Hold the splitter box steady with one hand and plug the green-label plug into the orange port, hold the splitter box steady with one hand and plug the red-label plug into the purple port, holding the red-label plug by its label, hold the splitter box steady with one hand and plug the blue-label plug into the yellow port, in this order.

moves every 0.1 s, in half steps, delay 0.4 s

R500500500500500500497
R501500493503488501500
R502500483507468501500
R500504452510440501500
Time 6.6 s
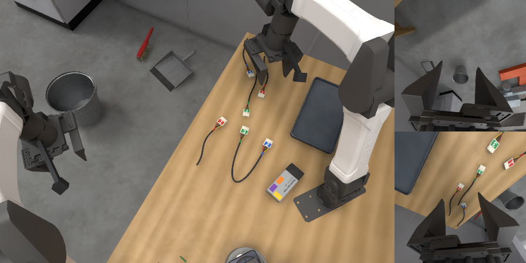C566 R558654360500600498409499459075 L425656298502600499409501457075

R497508410512408500500
R488504373514384504500
R484506349512368505500
R486510340509362504500
R491518337508362502500
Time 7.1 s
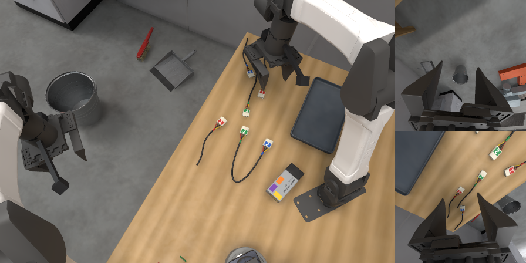C566 R559656357501600497414499449072 L425656298502600499409501458075

R495524335505364502500
R495524333505366502500
R494526334506370503500
R495528335506372506500
R496536355506388506500
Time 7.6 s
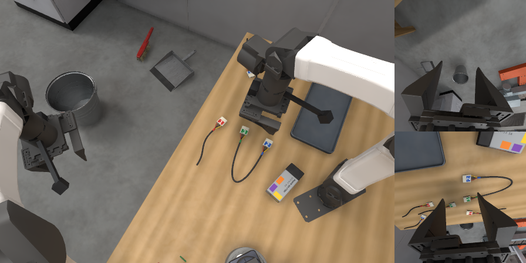C566 R556658326501600499470499404072 L425656298502600499409501458075

R501544384505412504500
R502548423504440503500
R504548459503466498500
R501540486503484498500
R499526498
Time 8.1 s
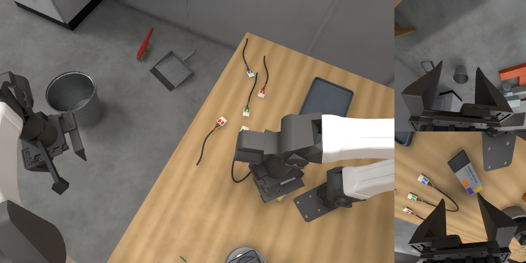C566 R556662297499600500541500409072 L425656298502600499409501458075

R497518504503498498500
hold
hold
hold
R497510504504498500500
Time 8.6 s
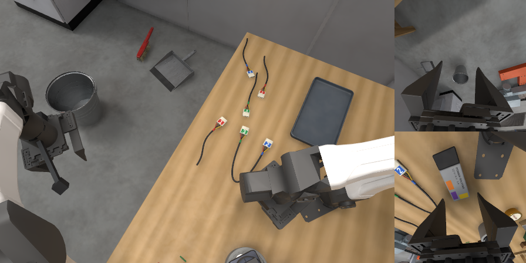C566 R557669286501600500564499423072 L425656298502600499409501458075

R488520502505488504500
R478534501507476508500
R477548499507472508500
R480558497506472506500
R487554501504480503500
R494546501503488501500
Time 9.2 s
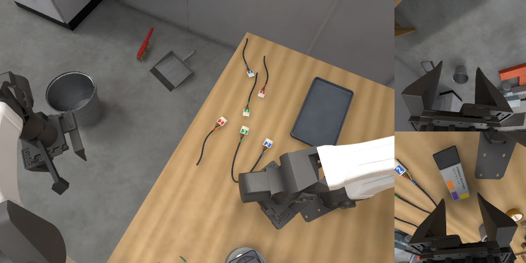C566 R557669286501600500564500423072 L425656298502600499409501458075

R497532502503492501500
R499520503
R499512503503496501500
hold
hold
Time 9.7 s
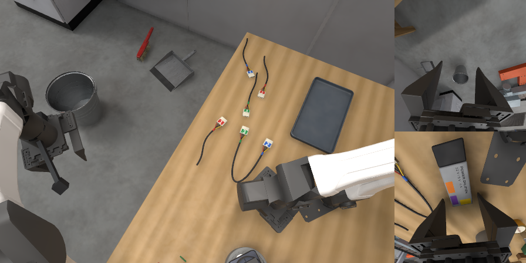C566 R556677286500600502572501431072 L425656298502600499409501458075

R500506504503496498460
R500506504503496498460
R502506503503496498460
R502502503503496498460
R502486503502498499490
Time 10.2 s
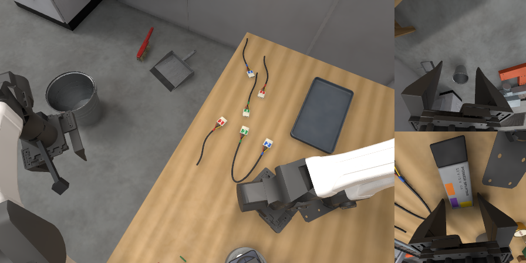C566 R555678286499600502573502431072 L425656298502600499409501458075

R499468503503498501490
R496452505503506501490
R482440505502516503500
R444444511501536506500
R410460516501556506500
R386478525502576503500
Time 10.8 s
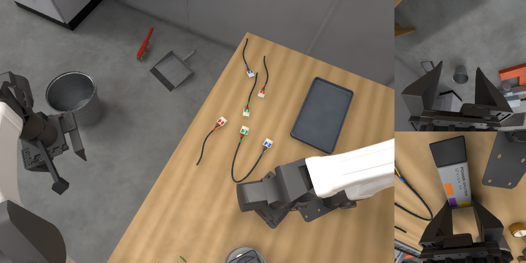C566 R556678286500600502573502431045 L425656298502600499409501458075

R375494531502588499500
R375500531502594495500
R375500531501598493500
R376500529501600493500
R380500524499602489500
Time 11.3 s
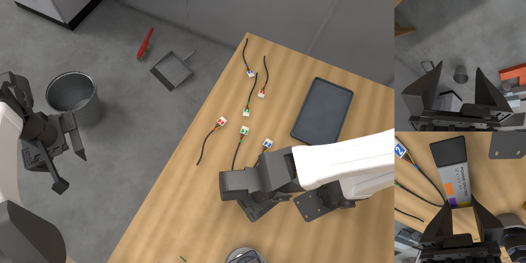C566 R544671288498600502556503417045 L425656298502600499409501458075

R385502524498602488500
R386502523497602486500
R387504524498600485500
R389506523498598485500
R393512526498590488500
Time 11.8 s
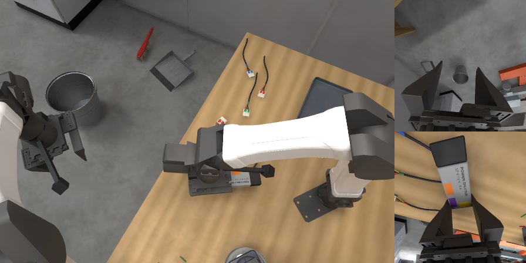C566 R521671293500600502513502401045 L425656298502600499409501458075

R403520523497578490500
R429538517496558493500
R461558508496538493500
R497574499495522487500
R516578496496512484500
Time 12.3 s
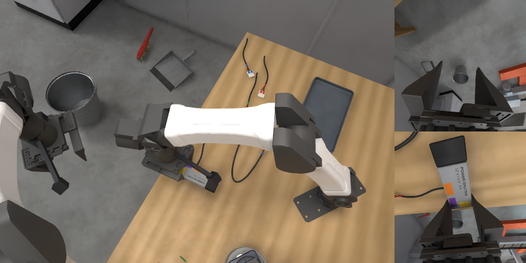C566 R496672299501600502462502407045 L425656298502600499409501458075

R519572496496506484500
R521566500495502482500
R522572502495500480500
R522576502
R522578502
